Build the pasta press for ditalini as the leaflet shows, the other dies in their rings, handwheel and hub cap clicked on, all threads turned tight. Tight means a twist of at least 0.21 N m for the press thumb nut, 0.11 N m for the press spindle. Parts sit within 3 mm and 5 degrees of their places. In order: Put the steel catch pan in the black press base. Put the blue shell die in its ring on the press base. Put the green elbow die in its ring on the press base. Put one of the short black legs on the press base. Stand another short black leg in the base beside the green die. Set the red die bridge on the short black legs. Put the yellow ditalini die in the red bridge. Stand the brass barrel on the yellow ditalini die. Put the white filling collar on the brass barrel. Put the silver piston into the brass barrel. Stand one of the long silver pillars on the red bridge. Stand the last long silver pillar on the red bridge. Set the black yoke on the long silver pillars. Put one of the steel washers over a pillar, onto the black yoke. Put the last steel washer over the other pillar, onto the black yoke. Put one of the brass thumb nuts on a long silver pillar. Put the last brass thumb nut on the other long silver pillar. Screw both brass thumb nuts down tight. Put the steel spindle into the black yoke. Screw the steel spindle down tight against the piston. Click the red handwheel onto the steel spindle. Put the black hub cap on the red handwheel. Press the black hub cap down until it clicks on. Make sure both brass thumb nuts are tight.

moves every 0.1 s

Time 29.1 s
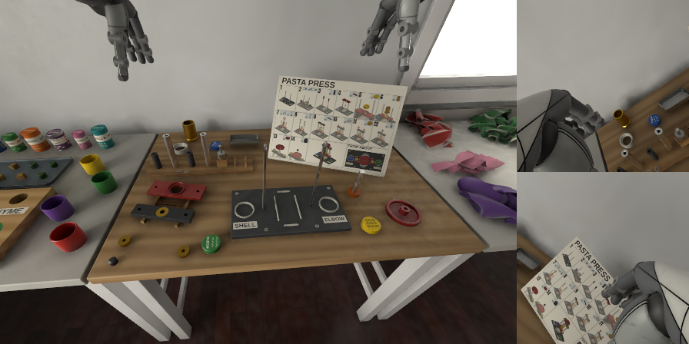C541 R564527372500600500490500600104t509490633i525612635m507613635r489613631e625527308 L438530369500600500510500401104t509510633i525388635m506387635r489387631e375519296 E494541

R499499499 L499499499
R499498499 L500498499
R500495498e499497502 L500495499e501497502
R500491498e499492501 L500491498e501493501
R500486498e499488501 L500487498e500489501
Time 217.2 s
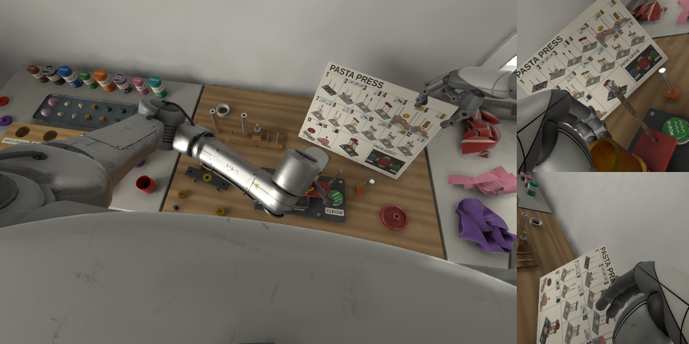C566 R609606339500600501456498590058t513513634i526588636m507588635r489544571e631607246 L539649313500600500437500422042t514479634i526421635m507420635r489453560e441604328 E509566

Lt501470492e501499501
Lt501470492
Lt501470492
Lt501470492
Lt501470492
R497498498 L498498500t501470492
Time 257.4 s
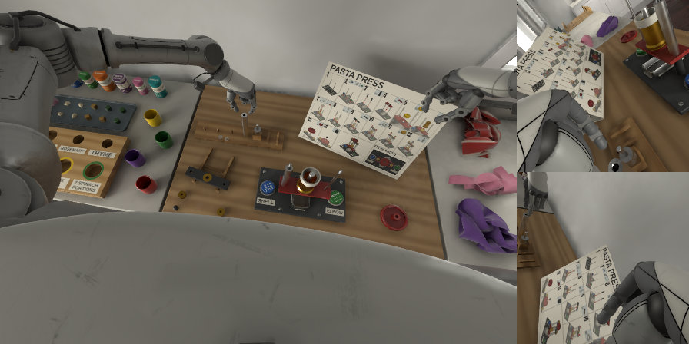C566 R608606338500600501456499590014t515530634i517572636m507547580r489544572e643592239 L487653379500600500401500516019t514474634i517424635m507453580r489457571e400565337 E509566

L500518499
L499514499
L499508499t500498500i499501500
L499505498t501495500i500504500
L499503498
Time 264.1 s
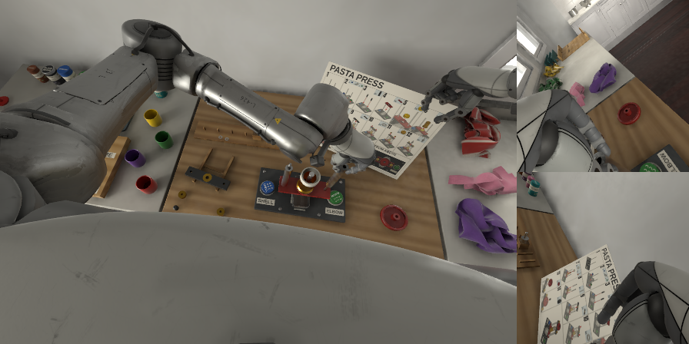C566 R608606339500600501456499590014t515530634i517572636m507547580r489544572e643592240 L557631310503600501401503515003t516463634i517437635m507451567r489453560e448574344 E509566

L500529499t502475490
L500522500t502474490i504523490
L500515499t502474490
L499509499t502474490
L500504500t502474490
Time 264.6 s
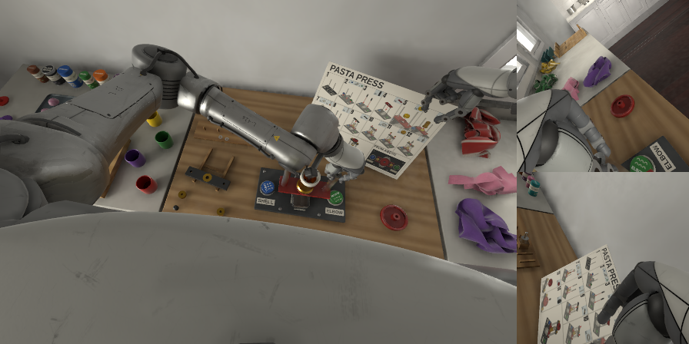C566 R608606339500600501456499590014t515530634i517572636m507547580r489544572e643592240 L557642310503600501401503515003t516464634i517437635m507451567r489453560e447582341 E509566

Lt502474489
Lt502474490i504522490
Lt502474489
Lt502474489
L499502500t502480493i503517493
L499501500t501493498i501506498
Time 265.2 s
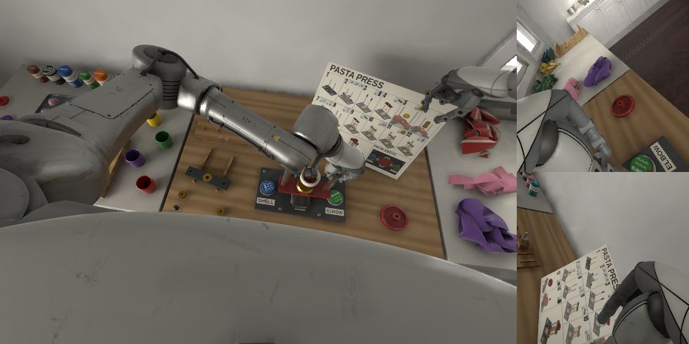C566 R608606339500600501456499590014t515530634i517572636m507547580r489544572e643592240 L557642310503600502401503515004t516464634i518437634m507451567r489453560e447582341 E509566

Lt500500501i500499500
Lt500501500
Li499499500
L499500499t500500499
Lt500501499i500497500
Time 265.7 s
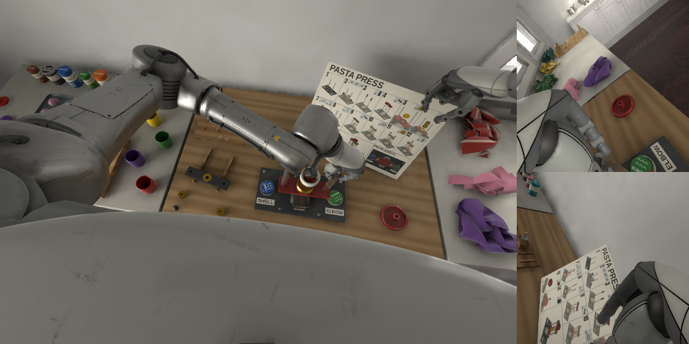C566 R608606339500600501456499590014t515530634i517572636m507547580r489544572e642592240 L557642310503600502401503516008t516467634i517435635m507451566r489453560e447582341 E509566

Lt499506499i500492500m500500502r500501503
Lt499507500i500490501m500502509r500501506
Li499493501m499504511r500501506
L498499499t500502501m499501511r500501506
L498496499m499500510r500502505
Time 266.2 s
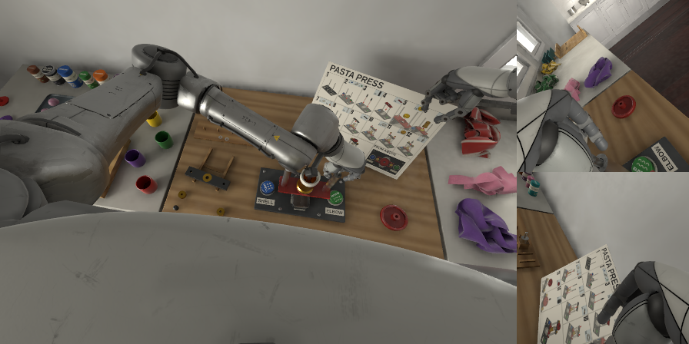C566 R608606339500600501456499590014t515530634i517572636m507547580r489544572e643592240 L557641310504600502401503516018t514474634i517426636m507454574r489455568e447582341 E509566

L498489499m500499510r500502504e502488505
L499477499t500499500m500498511
L499469499m500498505
L498473499m500500499
L498482498m500500496
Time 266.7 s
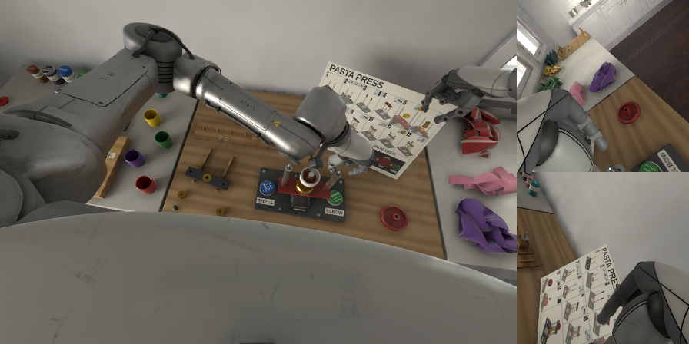C566 R608606339500600501456499590014t515530634i517572636m507547580r489544572e642592240 L556630310503600502401503515018t515473634i517426636m507453583r489457571e447573344 E509566

L498491498m500501497
Lm500500498
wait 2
Li500499500
L499499499t499505501i500493501m500500505
Lt497516502i502481502m499495525
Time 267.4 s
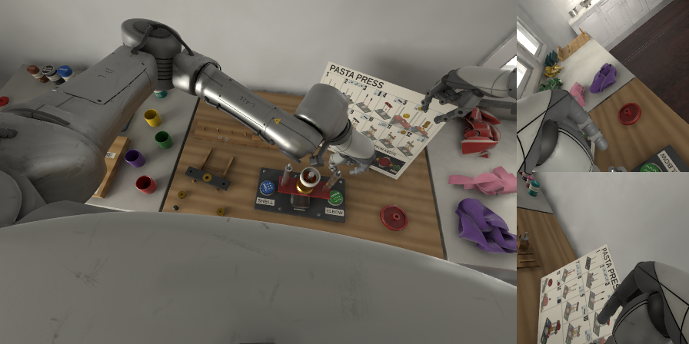C566 R608606339500600501456499590014t515530634i517572636m507547580r489544572e642592240 L556629310503600501401503515019t514474634i517424636m507453582r489457571e448572345 E509566

Lt495528501i505472501m497469547
Lt495530498i506474499m498447547
Lt497521496i507481497m501442527
Lm503465506
Lm502483500
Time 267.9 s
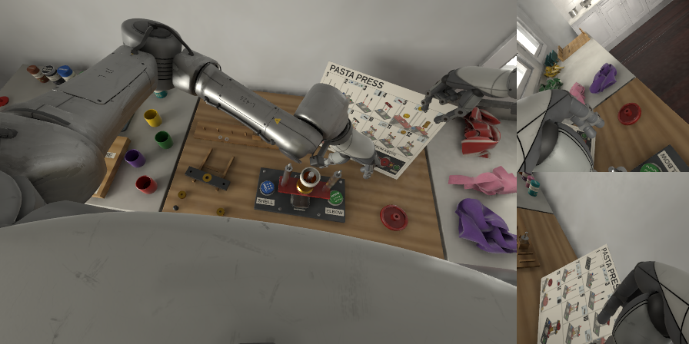C566 R608606339500600501456499590014t515530634i517572636m507547580r489544572e642592240 L556629310503600501401503515101t509509633i525389635m506393636r489457571e448572345 E509566

hold
hold
hold
L493501504500498500500t501494501i500504501m500502500
L486503509500496500500t501491502i500508501m500506500
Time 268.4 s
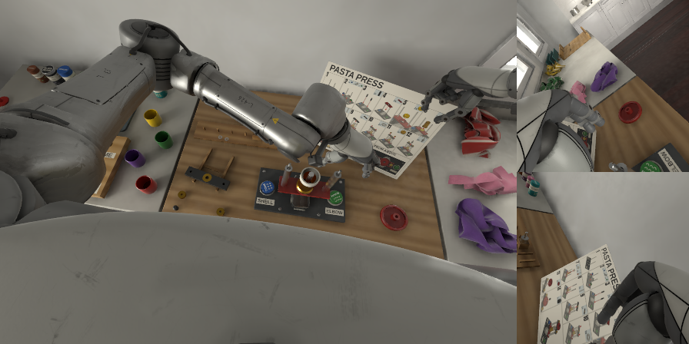C566 R608606339500600501456499590014t515530634i517572636m507547580r489544572e642592240 L555629311503600502401503514101t509507633i525390635m506388636r489457571e446572345 E509566

L476506517500493500500t502488501i500511501m500509500
L466509524500489500500t502489501i500511500m500510500
L459512526500487500500t502490500i500510500m500511500
L455515524500485501500t501491500i500510500m500511500
L453518518500483501500t502490500i500510500m500511500
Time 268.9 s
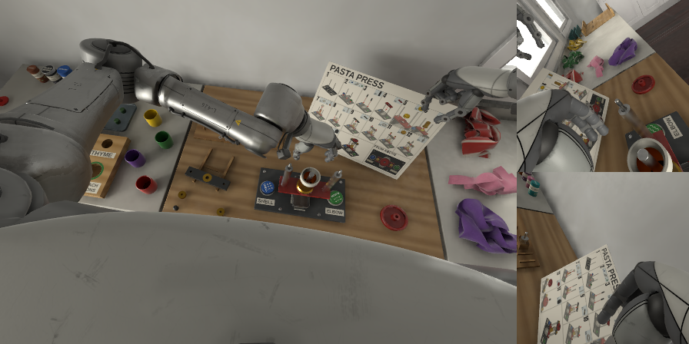C566 R608606338500600501455499590014t515530634i517572636m507547580r489544572e643592239 L536636324502600502400502491068t512491634i525408636m506405636r489457571e426578341 E509566

L452520512500482500500t502490500i500510500m500511500e453519479
L452521509500482500500t500498500i500503500m500505500e454519475
L451521507500482501500t500498500i500503500m500505500
L450522506500482501500t500501500m500501500
L451523505500482501500t500493499i500505499m500504499r500500499
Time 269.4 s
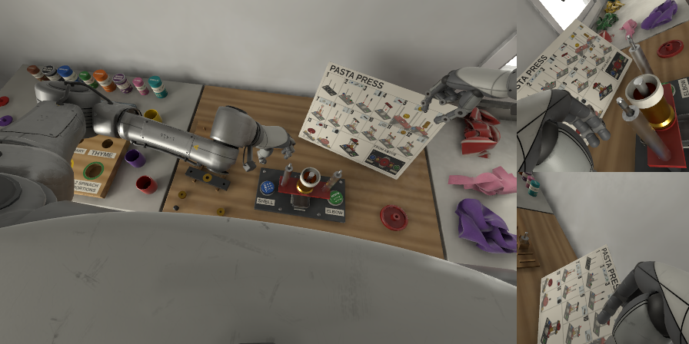C566 R608606339500600501456499590014t515530634i517572636m507547580r489544572e643592239 L510647329502600502409502458054t513485634i525415636m506414636r489457571e400589326 E509566

L451524503500482501500t500500499i500501500m500502500r500500501
L451524501500482500500t500498500i500501500
L451525500500482500500i500499500r500500501e464509461
L451525500500482501500
L452525499500482501500
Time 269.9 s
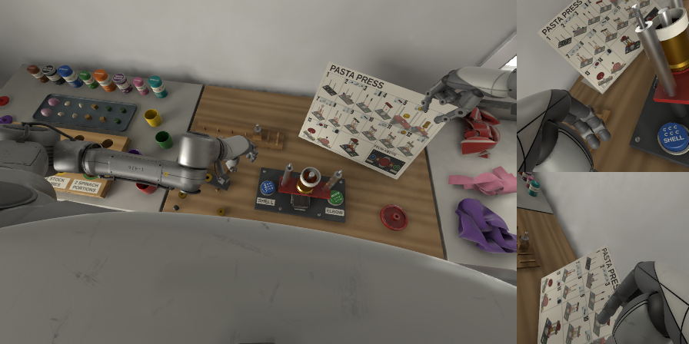C566 R608606339500600501455499590014t515530634i517572636m507547580r489544572e643592240 L484660330501600501428501430049t513482634i525417635m506416636r489457572e380596305 E509566

L452524499500482500500
L451524498500482500500
L451524497500482501500e478498465
L453523497500483501500
L457521497500484500500
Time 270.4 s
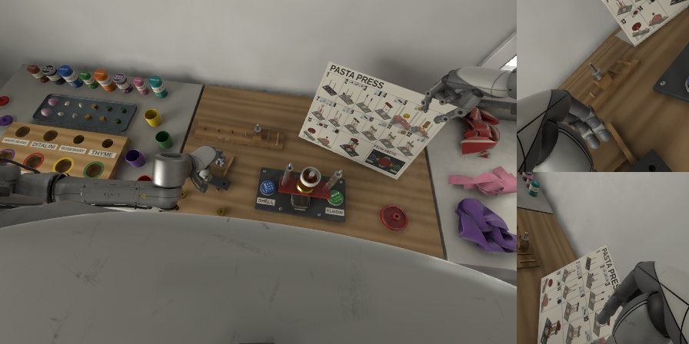C566 R608606339500600501456499590014t515530634i517572636m507547580r489544572e643592240 L459673329500600500455500411049t513482634i525416635m506416636r489457572e367596285 E509566

L468515497500488500500
L480509498500493500500
L490504499500496501500
hold
hold
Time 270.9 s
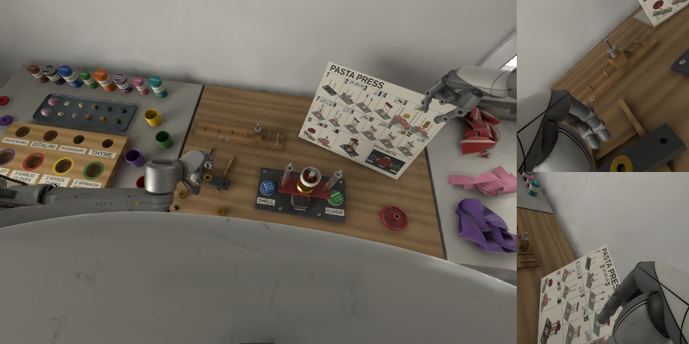C566 R608606339500600501456499590014t515530634i517572636m507547580r489544572e643592240 L451677329500600500464500407049t513482634i525416635m506416636r489457572e364595277 E509566

hold
hold
hold
L500505499
L500512500500501500500
L500518500e505508500
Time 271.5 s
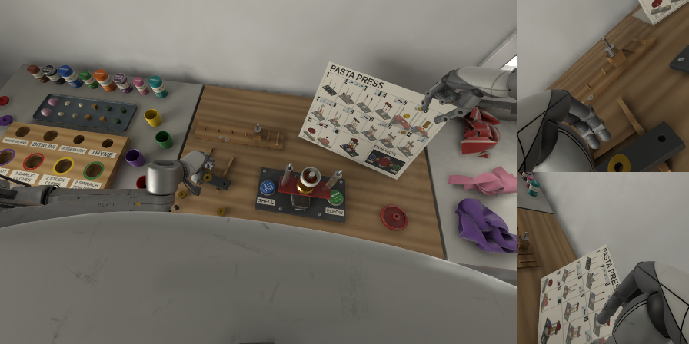C566 R608606339500600501456499590014t515530634i517572636m507547580r489544572e643592240 L451679329500600500463500407049t513482634i525416635m506416636r489457572e364597277 E509566

L501521500500501499500e506510499
L500518500e506509498
L500512499t500498500i500502500m500502500e504507498
L500507499t501495500i500505500m500506500e503505499
L499504499e502503500
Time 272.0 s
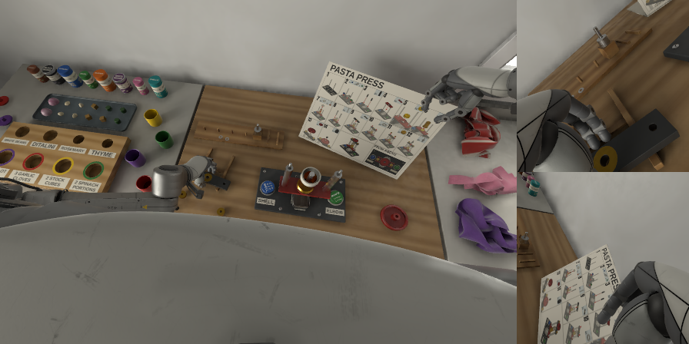C566 R608606339500600501456499590014t515530634i517572636m507547580r489544572e643592240 L451688329501600500463500407045t514480634i525418635m506418636r489457572e367601276 E509566

Lt501495500i500505500m501506500e501500501
Lt501496500i500505500m501506500
Lt501496500i500505500m500506500
L500500499t500499500i500501500m500501499
Lt501487497i500505498m499506497r500500498
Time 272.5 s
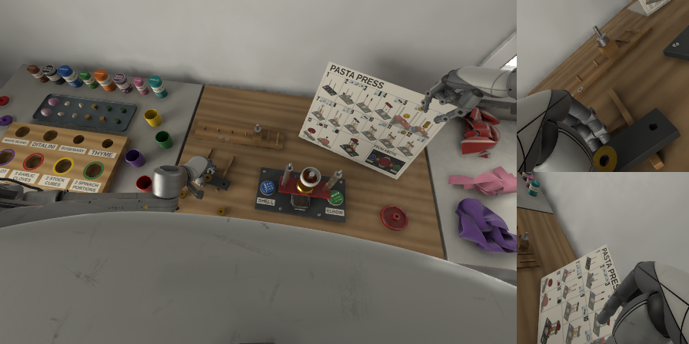C566 R608606339500600501456499590014t515530634i517572636m507547580r489544572e643592240 L451688329501600500463500407036t514476634i525424636m507424636r489457572e367601276 E509566

Lt502474492i499511497m499512495r500500497
L499498499t504465487i498517495m499517493r500500497
L500490499t503466488r500500497
L501481500t503467488i498518495m500518493r500500497
L506470501501504500500t503467488r500500497
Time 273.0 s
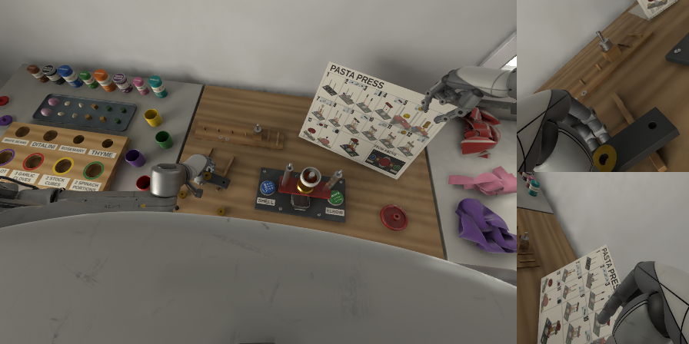C566 R608606339500600501456499590014t515530634i517572636m507547580r489544572e643592240 L452683329501600500462500407032t515473634i526425635m507425635r489457567e366599276 E509566

L512461502500508500500t503467488r500500497
L520459504500513500500t503467488r500499497e498478530
L527463506500518500500t503467488r500499497e503478537
L530465508500520500500t503467488r500499497e506478539
L531464508500520500500t503467488e509478539
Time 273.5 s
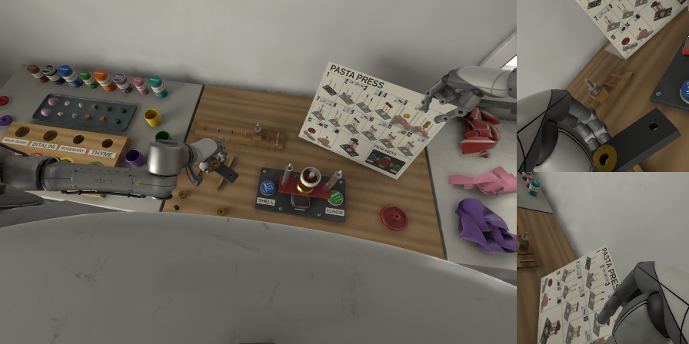C566 R608606339500600501456499590014t515530634i517572636m507547580r489544572e643592240 L464664332500600500437500422032t515473634i526425635m508425635r489455562e365589291 E509566

L530465506500520500500t503467488r500499498e510476539
L529466505500520500500t503467488
L527468504499520500500t503467488r500498499
L526470504499520499500t503467488
L525473503500520499500t503467488
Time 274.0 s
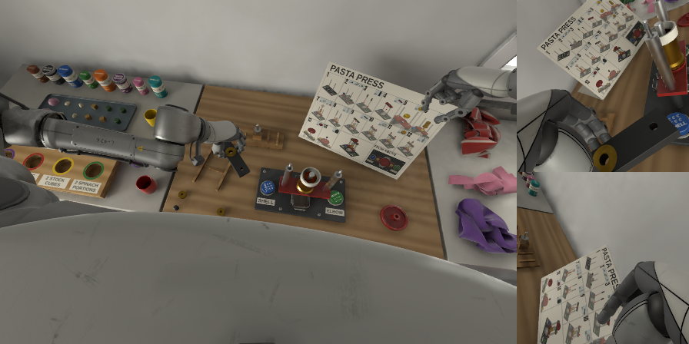C566 R608606339500600501456499590014t515530634i517572636m507547580r489544572e643592240 L479648335500600500413500450032t515473634i526425635m508425635r489453560e372576310 E509566

L523474502500520500500t503466488
L522476501500520500500t503466488m498518494
L521477500500520499500t503466488
L520479499500520499500t503466488
L519480499500520500500t503466487
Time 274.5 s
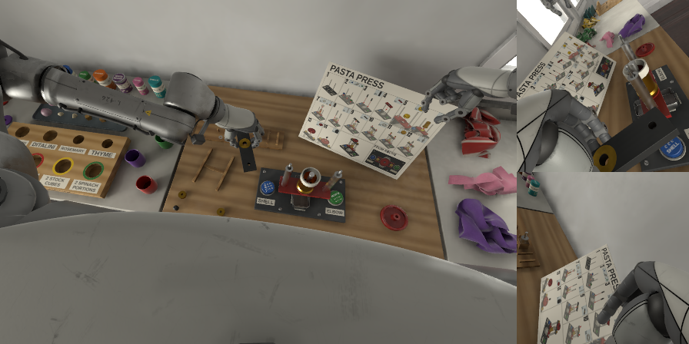C566 R608606339500600501456499590014t515530634i517572636m507547580r489544572e643592240 L490636335500600501401500485032t515473634i526425635m506425635r489453560e381560325 E509566

L519481498499519500500t503466487e527459528
L519481498499519500500t503466487e531457527
L518482497500520500500t503466487e533455525
Re498503502 L518484496500520500500t503467488e538455522
L517485495500520500500t503467488e542453520
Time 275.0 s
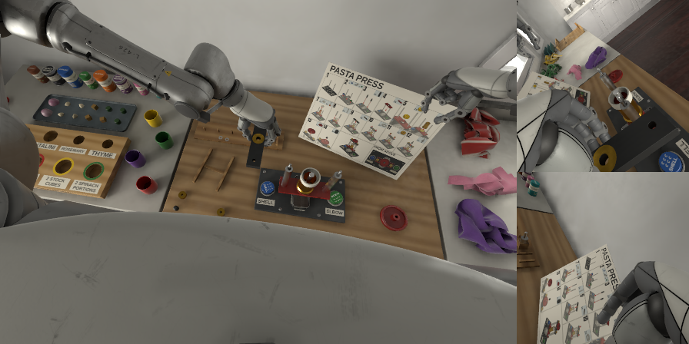C566 R608606338500600501456499590014t515530634i517572636m507547580r489544572e642592239 L500628334500600500402500522032t515473634i526425635m506425636r489453560e397539338 E509566

L516488493500519500500t502467488e546454517
L516488493500519500500t502467488e547459514
L516490492500520500500t502466487e537477510
L516491490500520500500t502466487e526497508
L515492487500520501500t502467488
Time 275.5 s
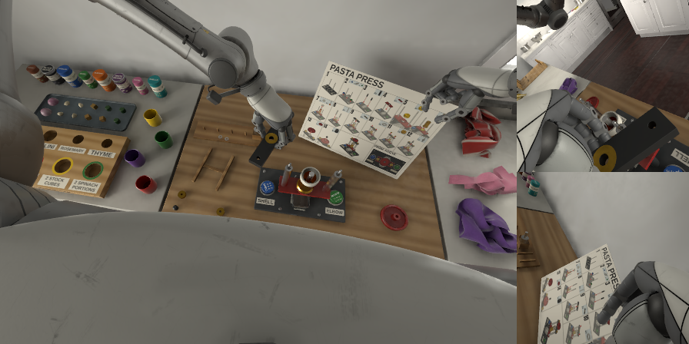C566 R608606338500600501456499590014t515530634i517572636m507547580r489544572e642593240 L509623330500600500417500555032t515473634i526425635m506425636r489453560e415523344 E509566

L514492488500520500500t502467488
L513494488500520500500t502467488
L514494489500520500500t502467487
L515494489500519500500t502467488
L515495489500519500500t502467488e528512506
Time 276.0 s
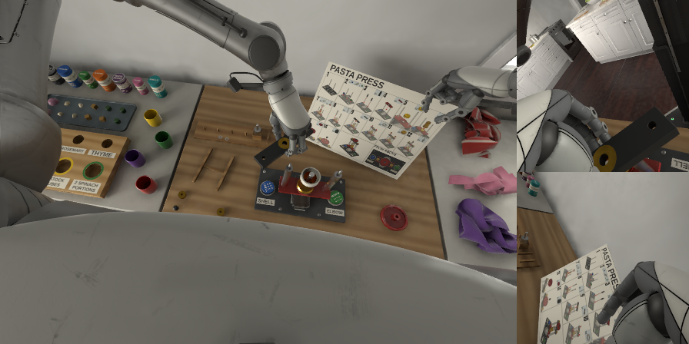C566 R608606338500600501456499590014t515530634i517572636m507547580r489544572e642593240 L517620324500600500442500582032t515473634i526425635m506425636r489453560e426531348 E509566

L515497489500519500500t502466488m500517493e528509505
L515499489500520500500t502466488e530510504
L516501489500520500500t502467488
L517504489500519500500t501467488
L518506489500519500500t501467488
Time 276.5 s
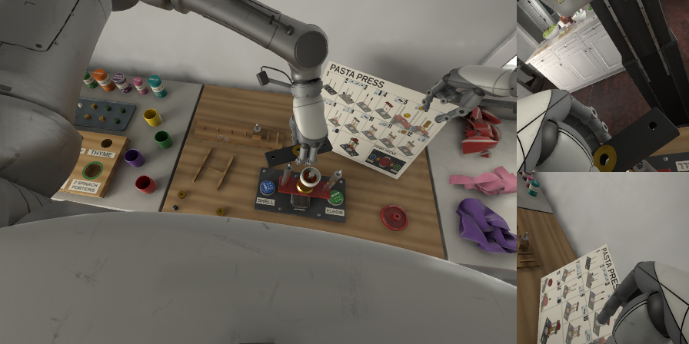C566 R608605338500600501456499590014t515530634i517572636m507547580r489544572e642592240 L527621319500600500476500597032t515473634i526425635m507425635r489453560e442536349 E509566

L519508489500520500500t501466488
L519509489501520500500t501466488e540512497
L519510489501519500500t501466487e539513495
L517510490500517500500t501467487e538513493
L512508492500513500500t501467487
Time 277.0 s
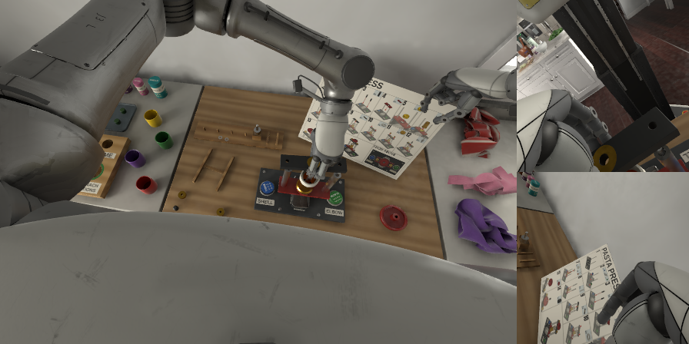C566 R608607338500600501456499590014t515530634i517572636m507547580r489544572e641593240 L537628314500600499510501599032t515473634i526425635m507425635r489453560e462545348 E509566

L508503496501508500500t501467488
L502501498501504500500t501467488
Lt501467488
Lt501467488
Lt501467488
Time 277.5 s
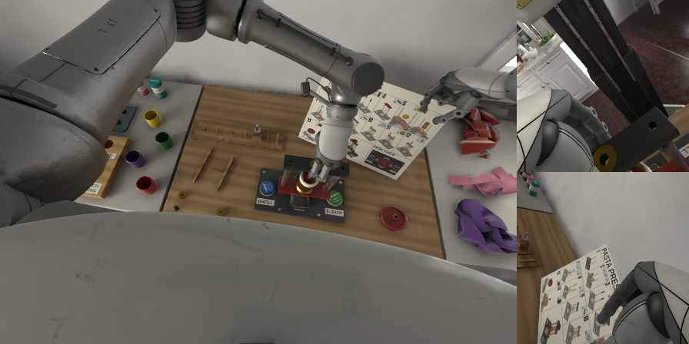C566 R608607338500600501456499590014t515530634i517572636m507547580r489544572e642593239 L538629314500600500516500599032t515473634i526425635m507425635r489453560e467546346 E509566

L499499499t501467488
L500501499500499499500t501467488
L500503499500499498500t501467488
L499505499t501467488
L498506499t501467488
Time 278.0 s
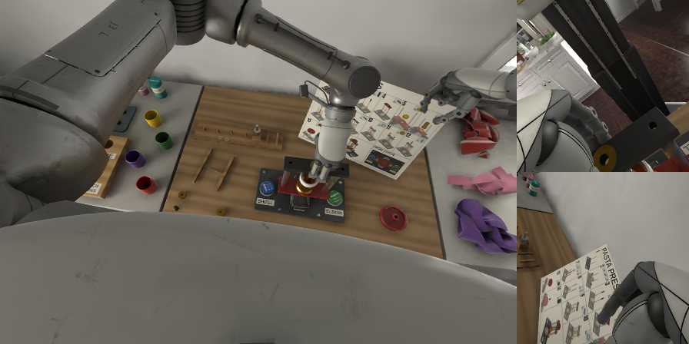C566 R608607338500600501456499590014t515530634i517572636m507547580r489544572e642593239 L539632314501600500515500599032t515473634i526425635m507425635r489453560e466548346 E509566

L498505499t501467488
L499503499t501467488
Lt501467488
Lt501467488
Lt501467488
Lt501467488
Lt501467488
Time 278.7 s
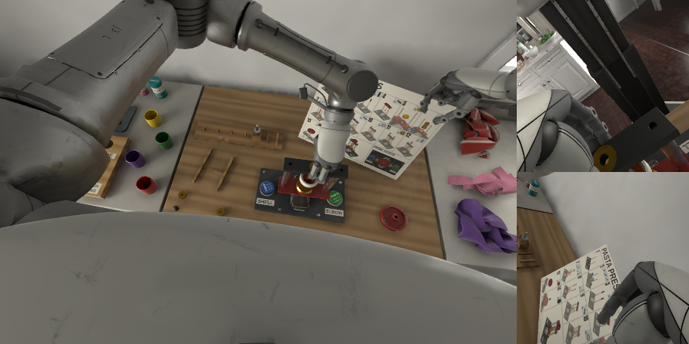C566 R608607338500600501456499590014t515530634i517572636m507547580r489544572e642593239 L539633314501600500515500599032t515473634i526425635m507425635r489453560e466549346 E509566

L499501499t501467488
L499503499t501467488
L498505498t500467488
L498504498t500467488
L499502499t500467488
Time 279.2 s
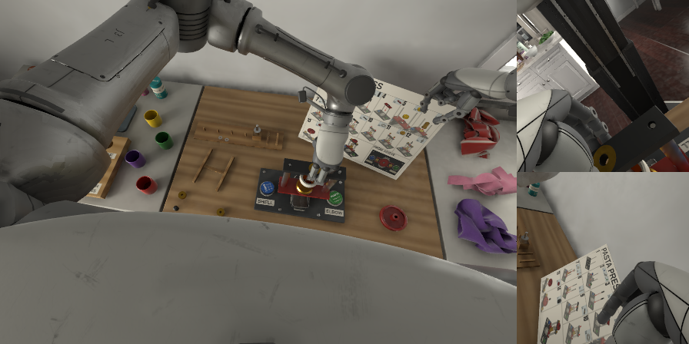C566 R608607338500600501456499590014t515530634i517572636m507547580r489544572e642593239 L539636314501600500515500599032t515473634i526425635m507425635r489453560e466551346 E509566

Lt500466488
Lt500467488
Lt500467488
Lt500467488
L498499498t500466488
L498500498t500466488
L498502498t500466488
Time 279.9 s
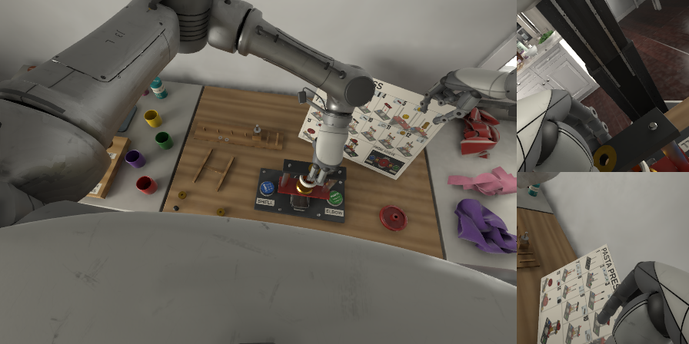C566 R608607338500600501456499590014t515530634i517572636m507547580r489544572e642593239 L539636314501600500515500599032t515473634i526426635m507425635r489453560e466551346 E509566

L498504498t500466488
L498504499t500466488e505504499
L498503499t500466488e505503499
Lt500466488e504501499
Lt500466488
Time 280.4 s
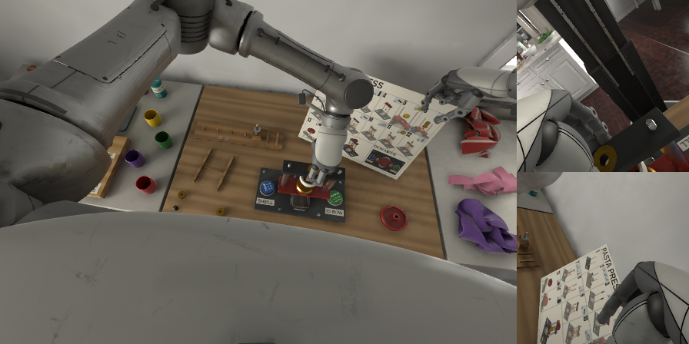C566 R608606338500600501456499590014t515530634i517572636m507547580r489544572e642593239 L538638314501600500515500599032t515474634i526426635m507425635r489453560e467552346 E509566

Lt500466488
Lt500466488
L499499498t500474492i498512497m500513496
Lt500491498i499504499m500504499
L499498499t500501500i500499500m499500500
Lm499499500
Li500499500m500499500
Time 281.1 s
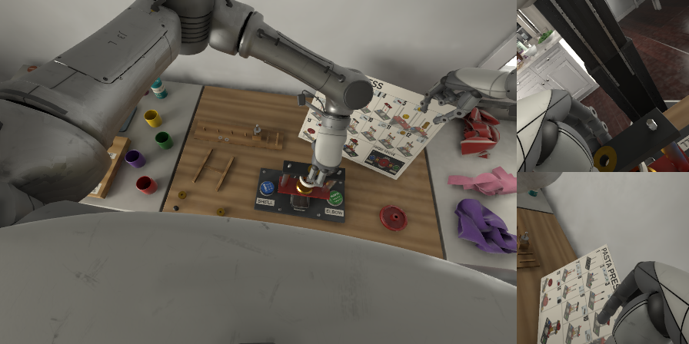C566 R608607338500600501456499590014t515530634i517572636m507547580r489544572e642593240 L539638314501600500515500599036t514476634i526424635m507424636r489453560e467552346 E509566

Lt500500499i500499500m500499500
L498499499t500502500i500497500m500497500
Lt499506500i500493500m500493499r500501503
Lm500494499r500501505
Lt499503500m500497500r500501506
L499497499i500500501r500501506
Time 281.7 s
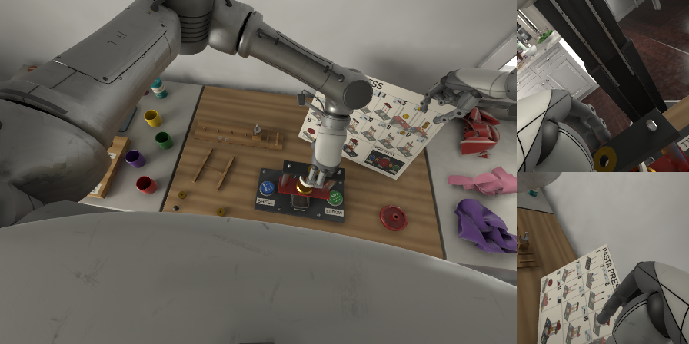C566 R608607338500600501456499590014t515530634i517572636m507547580r489544572e642593240 L538638314501600500515500599048t513482634i526417635m507417635r489454565e467552346 E509566

L499489499i500501500r500501505
L499482499500501500500r500502504
L498480499
L498482499
L499489499r500500501
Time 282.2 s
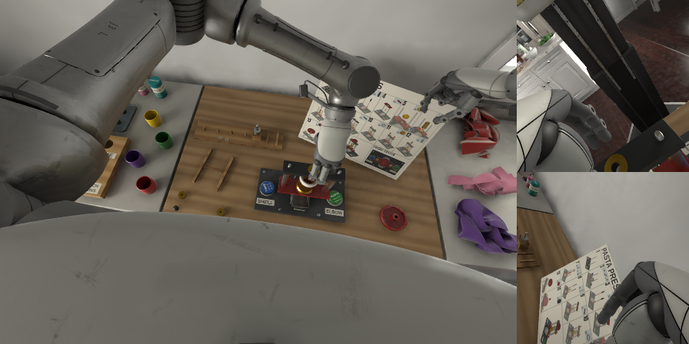C566 R608607338500600501456499590014t515530634i517572636m507547580r489544572e642593240 L538630314502600500516500599048t513482634i526418635m507417635r489457571e465547347 E509566

hold
hold
hold
Lt500501501i500497501m500502499
Lt499508502i498489502m499516491
Lt497518501i495479501m499531472
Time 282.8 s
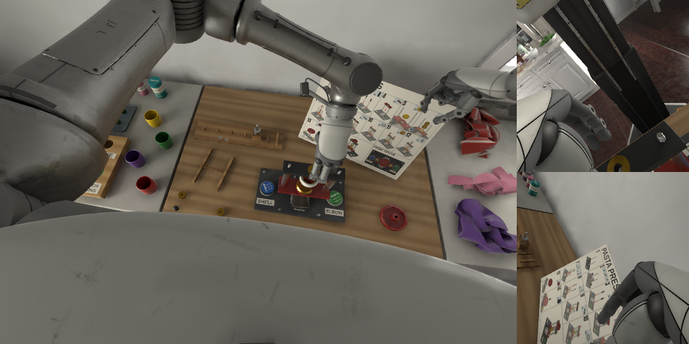C566 R608607338500600501456499590014t515530634i517572636m507547580r489544572e642593240 L539629314501600500516500599050t513484635i525414636m506423633r489456571e466547347 E509566

Lt496524499i494476499m500529458
Lt497520497i493482497m502517458
Lm501506477
Lm500501489
Lt500502500m500500495
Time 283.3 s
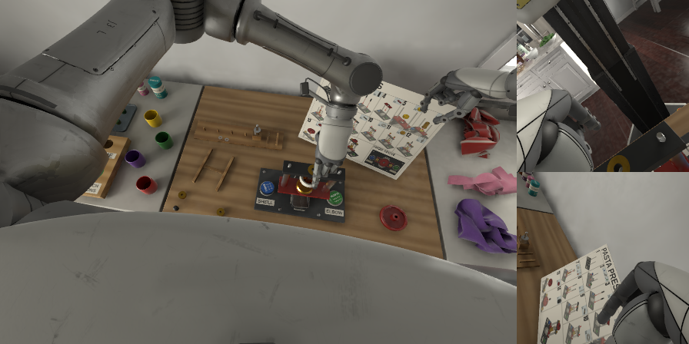C566 R608607338500600501456499590014t515530634i517572636m507547580r489544572e642593240 L539629314501600500516500599071t509509633i517391635m507453584r489456571e466547347 E509566

Lm500500497
Lt500497501i499499500
L494499501500498500500t501492501i499502500
L488499505500495500500t502489501i500506500e488498503
L478500511500491501500t502489500i500509500e478494505
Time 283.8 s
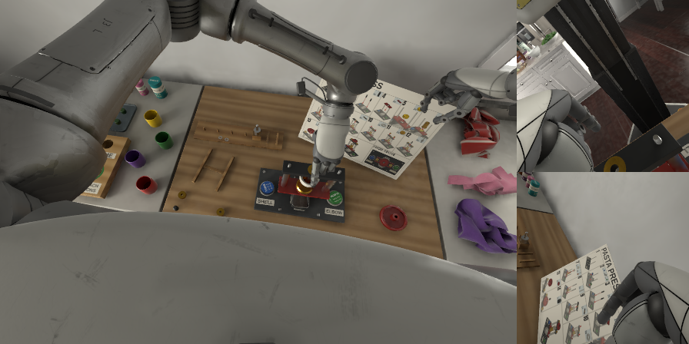C566 R608607338500600501456499590014t515530634i517572636m507547580r489544572e641593240 L536629315501600500512500599063t510503634i516394636m507453581r489456571e463546347 E509566

L467500518500487501500t502490500i500510500e465494506
L461501523500484501500t502490497i500510498e453495506
L458502524500482502500t502490493i500510494e453497503
L460505524499482502500t503490490i500510491e454498501
L463509524499482502500t502490491i500510490
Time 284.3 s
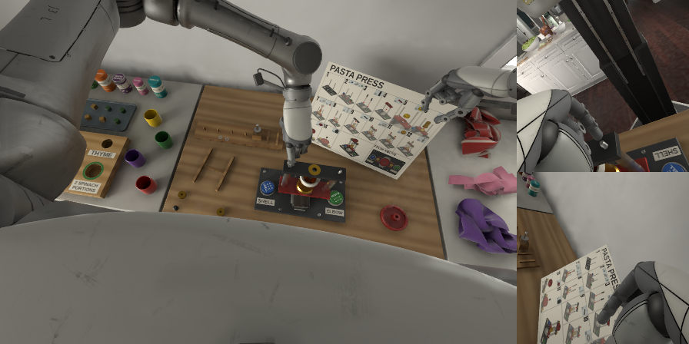C566 R608606338500600501455499590014t515530634i517572636m507547580r489544572e642593240 L518630327498600499483500599037t513486627i516412630m507453581r489456571e440542350 E509566

L466512524499482502500t502490495i501510494
L468515524500482502500t502492498i501510497
L469517524500482502500e471505495
L469519524499482502500t501497500i501505500
L469522525499481502500t500497500i500504500
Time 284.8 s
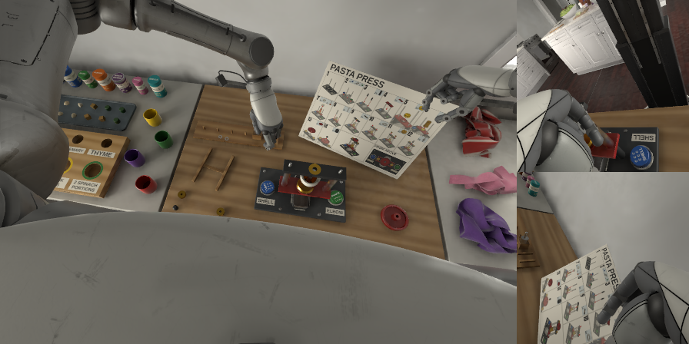C566 R608605338500600501456499590014t515530634i517572636m507547580r489544572e642592240 L501638340495600497451501587020t515475622i517425623m507453581r489456571e421544347 E509566

L469524525499482502500t500496500i500503500
L470527525499482502500t500500499i501506499m500500499e481514493
L471529524499482501500t500501500i500501500m500500499e484516493
L471531525500482501500t500498500i500502500
L470532525500482501500t501490498i501507497m500500498r500500498
